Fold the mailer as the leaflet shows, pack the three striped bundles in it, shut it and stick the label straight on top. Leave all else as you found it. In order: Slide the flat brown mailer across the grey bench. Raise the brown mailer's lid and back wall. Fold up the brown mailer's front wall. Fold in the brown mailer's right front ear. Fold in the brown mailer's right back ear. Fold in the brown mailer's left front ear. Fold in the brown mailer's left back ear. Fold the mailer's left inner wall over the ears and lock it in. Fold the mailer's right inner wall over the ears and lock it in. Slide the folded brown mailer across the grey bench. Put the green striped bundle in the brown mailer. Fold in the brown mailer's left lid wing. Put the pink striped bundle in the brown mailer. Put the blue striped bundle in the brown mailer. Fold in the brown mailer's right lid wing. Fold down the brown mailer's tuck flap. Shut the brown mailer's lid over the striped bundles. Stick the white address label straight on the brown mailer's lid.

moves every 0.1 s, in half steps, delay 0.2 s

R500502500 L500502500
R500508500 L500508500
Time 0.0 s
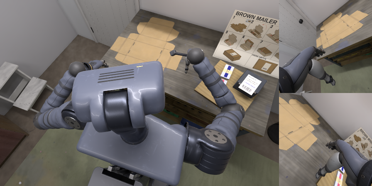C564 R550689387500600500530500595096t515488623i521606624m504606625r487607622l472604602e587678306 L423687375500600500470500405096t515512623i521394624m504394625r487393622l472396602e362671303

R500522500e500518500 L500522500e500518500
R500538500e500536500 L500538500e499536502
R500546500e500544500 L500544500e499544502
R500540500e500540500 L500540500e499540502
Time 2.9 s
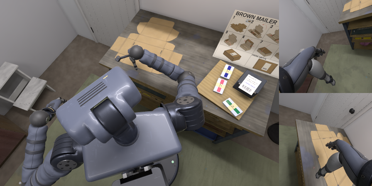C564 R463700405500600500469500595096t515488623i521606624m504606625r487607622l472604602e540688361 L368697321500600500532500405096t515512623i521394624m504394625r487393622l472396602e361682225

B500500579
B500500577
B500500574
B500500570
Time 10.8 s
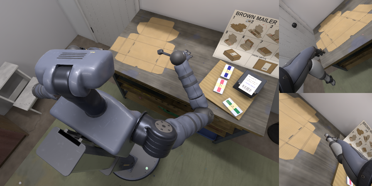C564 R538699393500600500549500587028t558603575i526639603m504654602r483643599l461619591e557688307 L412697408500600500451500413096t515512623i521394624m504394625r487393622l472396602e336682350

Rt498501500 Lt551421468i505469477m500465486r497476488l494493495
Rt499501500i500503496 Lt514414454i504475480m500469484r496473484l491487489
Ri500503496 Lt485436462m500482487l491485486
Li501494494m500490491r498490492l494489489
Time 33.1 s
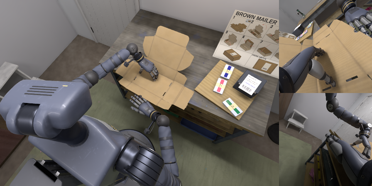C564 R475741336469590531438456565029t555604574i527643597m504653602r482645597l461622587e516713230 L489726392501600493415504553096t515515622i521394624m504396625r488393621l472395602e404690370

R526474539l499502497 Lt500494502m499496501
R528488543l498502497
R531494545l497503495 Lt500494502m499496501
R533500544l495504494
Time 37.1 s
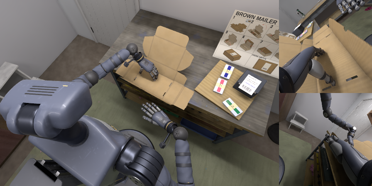C564 R495729316469590532437456564029t555604574i527643597m504653602r482645597l460623585e526698209 L489727392500600493415504552096t515513623i521394624m504393625r488393621l472395602e404690370

Rt522473517i498487513m500490509r501496504l500499501 Lm499505501
Rt517443535i496475521m500474518r503487512l502498503 Lt499489503
Rt487419545i496469521m500466519r504476519l506492510 Lt499489503
Rt443411532m500469513r504470518l509486514 Lt499488503m500505502
Rt448439514i498487506m500481505r503477511l509484513
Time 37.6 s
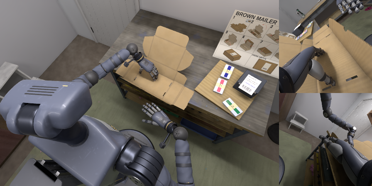C564 R495729316469590532438456564043t575578592i524630610m504641613r483639603l461622586e526698209 L488727392500600493415504552096t515513623i521394624m504393625r488393621l472395602e404690370

Rt464467499i499495502m500489501r501487505l505490507 Lm500506502
Rt486489497l502496503
Rl501498501 Lt499488503
R512500501t497511501i500493501m500492500r500492500l501495503
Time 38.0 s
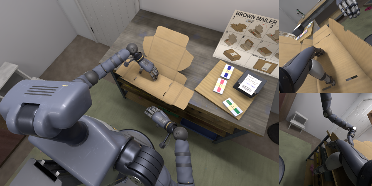C564 R495729316469590532437456564096t522492624i521607624m504609625r487609621l471605601e526698209 L488727392500600493415504553096t515513623i521394624m504392625r488393621l472395602e404690371

R534492500502502504500t499517501i500488501m500487500r500487500l501491505
R556488499505504506500t499515501i500486501m500487501r500488500 Lt499487503m500507502
R564486497507504508500t500512500i500488500m500487500r500488500l501494503
R563486499508502506500t500513500i500488500m500488500r500488500l500490503 Lt499488503
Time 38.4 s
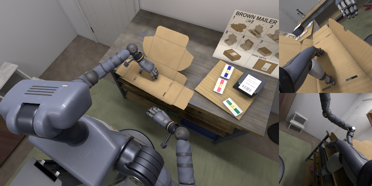C564 R498728316469589533438455564085t515499624i521598625m504599625r487600622l472600605e528697209 L488727392500600493415504552096t515512623i521394624m504392625r488393621l472395602e404690371

R562486503506502505500t500512500i500489500m500488500r500488500l500489502
R557490514504502505500t500511500i500488500m500488500r500488500l500489501 Lm500508502
R548494530t500508500i500489500m500488500r500488500l500488500 Lt499489502
R538500543502500501500t500506499i500496500m500498500r500494500l500492500
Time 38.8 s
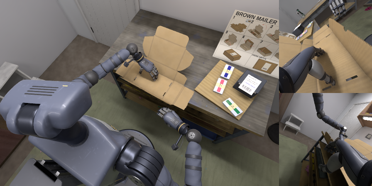C564 R511724316466586538442448563053t515515625i521582625m504583625r487584622l472587609e529694208 L488727392500600493415504552096t515512623i521394624m504393625r488393621l472395602e404690371

R532502548t500498500i500498500m500499500l500498500 Lt499489502
R528500550t500503499i500496499m500498499r500498500l500497500 Lt499490502
R525500551t501518496i500488498m500492499 Lt499491502
R523498554502500501500t503531490i500483496m500490498 Lt499492501m499508501
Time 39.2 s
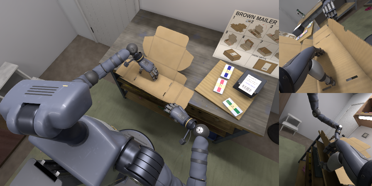C564 R520723324464584540443446562037t515522624i521574625m504575625r487574622l473576609e534697216 L489727392501600493415504552096t515513622i521394624m504393625r488393621l472395602e404690370

R520498554503500502500t500495501i500503501m500500501 Lt499493501
R516496556503500502500 Lt498495500
R512496558503498502500 Lt499495501m500509502
R506496559505496504500 Lm500509502
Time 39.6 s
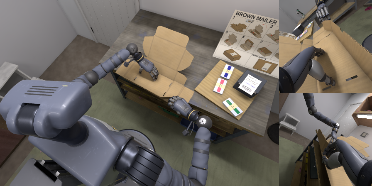C564 R524722335463584541443445561008t517541619i521561623m504567624r488571622l472574609e537700227 L488727392500600493415504553096t515513622i521394624m504392625r488393621l472395602e404690371

R501498560506492505500 Lm500509502
R492498558506488505500
R480500555507484508500
R470502548507482508500m499501500
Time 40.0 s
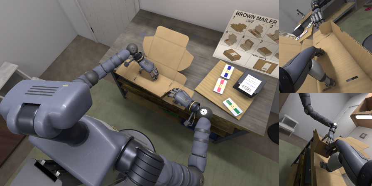C564 R525720347459581542443441557033t515523624i521571626m505571625r487572622l472574609e538703241 L489727392501600493415504553096t515514622i521394624m504394625r488393621l472395602e404690370

R461504533507480508500
R454508519507480508500
R452510505506482509500 Lm500508502
R454510496504482508500 Lt498493501
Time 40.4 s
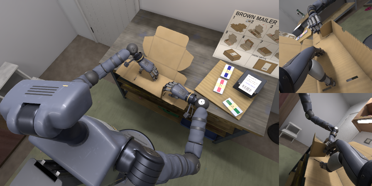C564 R519719356449576540439435546034t515522624i521570625m504572625r487572622l472574609e537705255 L489727392501600493415504553096t515514622i521394624m504394625r488393621l472395602e404690370

R455512490502482507500
R463510490502486504500i500502500
R479508495 L497524500t498494501
hold
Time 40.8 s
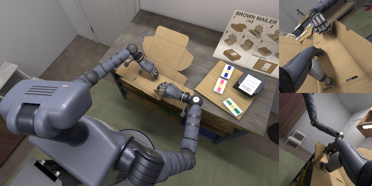C564 R508720355440572536437430534034t515522624i521570625m504572625r487572622l472574609e533707258 L489727392500600493415504552096t515513622i521394624m504393625r488393621l472395602e404690370

hold
hold
Ri500499500
hold
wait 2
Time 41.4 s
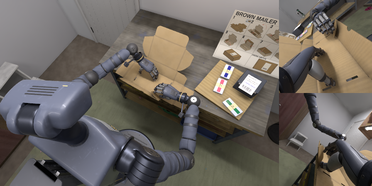C564 R505721354439571534437430532035t515522624i521572625m504572625r487572622l472574609e532708258 L489727392500600493415504552096t515513622i521394624m504393625r488393621l472395602e404690370

hold
R508504503500502500500
R538498503496514495500t501501501
R568494502491526491500
R583492501489530487500t499500500i501499500
R586492498487530483500t500500499e537472463
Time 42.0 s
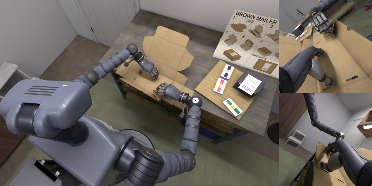C564 R510720355443573537437432538034t515522625i521571625m504572625r487572622l472574609e533707257 L489727392500600493415504553096t515513622i521394624m504393625r488393621l472395602e404690370

R586490484483526483500i500501500e545464459 Lm499509501
R589492473479520482500i500501500
R594496490477518481500
R595498515479516482500 Lm499509502
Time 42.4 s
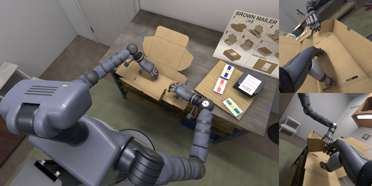C564 R530718352461584538440445558034t515523624i521571625m504572625r487572622l472574609e541701249 L489727392500600493415504553096t515513622i521394624m504393625r488393621l472395602e404690370

R592502537483514485500
R587506551487512488500
R575510567492510494500
R563512580498508499500
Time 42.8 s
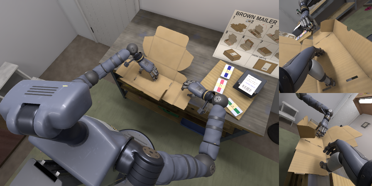C564 R550717355475592530441461571034t515523624i521572625m504572625r487572622l472574609e550693252 L489727392500600493415504553096t515514622i521394624m504394625r488393621l472395602e404690370

R539516586502502507500
R513518581504496515500
R477518562504492525500
R451516536503488530500
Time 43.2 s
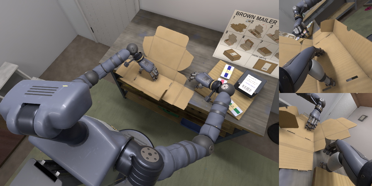C564 R561719369476592529445462574034t515523624i521572625m504572625r487572622l472574609e551688272 L489727392500600493415504553096t515514622i521394624m504394625r488393621l472395602e404690370

R448510494501492518500
R451500459
R444500444500498503500i500502501 Lm500509502
R435500450502498504500i500501501e491540417
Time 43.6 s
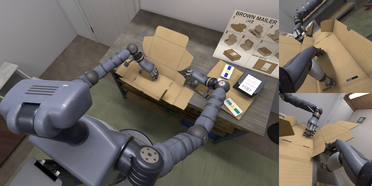C564 R552719375458586529448451570033t515523624i521570625m504572625r487572622l472574609e546688283 L489727392500600493415504553096t515514622i521394624m504394625r488393621l472395602e404690371

R429498465504500505500 Lm500508502
R425494477505502506500i500501500
R426494493509502509500 Lm499508502
R429500512510502510500i501502500
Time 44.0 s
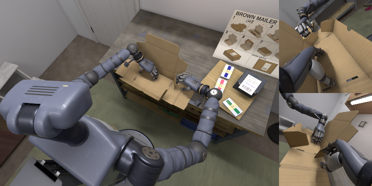C564 R538717366455584532450447568034t515523624i521571626m504572625r487572622l472574609e544697266 L489727392500600493415504553096t515513622i521394624m504394625r488393621l472395602e404690370

R440510538512502511500
R456520560512504511500i500500499m501500500
R475526571510506510500i500499500
R490524572508506506500
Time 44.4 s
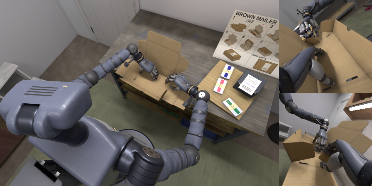C564 R523717370450577539455438564034t515523624i521572626m504572625r487571622l472574609e537703263 L489727392501600493415504553096t515513622i521394624m504394625r488393621l472395602e404690370

R497516548505504504500 Lm500508502
hold
Rr500501500
hold
